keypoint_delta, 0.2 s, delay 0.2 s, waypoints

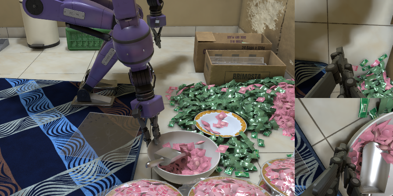R 26 651 905, 20 96 -16, 74 -26 -61, 3. L 60 529 1664, 9 100 2, 96 -9 26, 0. Camera 745, 0 47 88, 100 0 0

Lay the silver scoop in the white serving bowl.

R501500499478508518521493485 L500500501500500498500500499
